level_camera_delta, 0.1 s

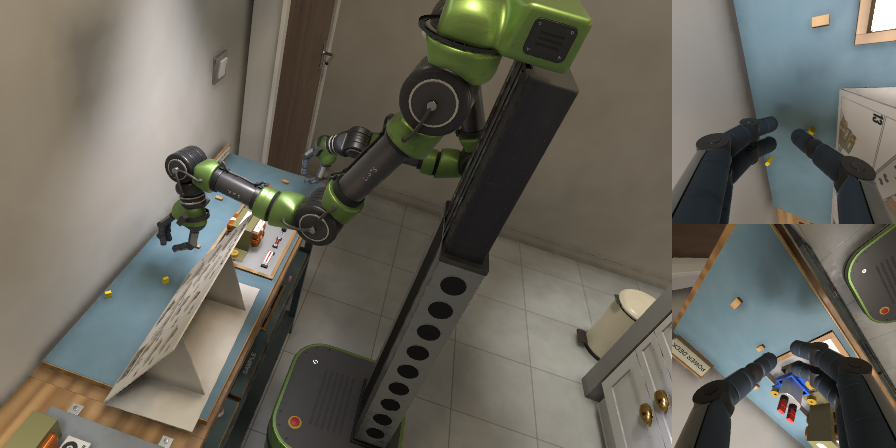R 95 878 1312, -33 94 8, 63 29 -72, 13, tips 0 -16 146, 12 15 147, -12 14 146. L -237 900 933, -39 92 2, 84 36 -39, 13, tips 0 16 146, 12 -15 147, -12 -14 147. Base. Camera 1021, 13 62 77, 98 -21 0

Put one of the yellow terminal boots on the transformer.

R500500500500500500499t500500500i500501500m500501501 L495535449498479482501t500501500i500500500m500501500 B500500500
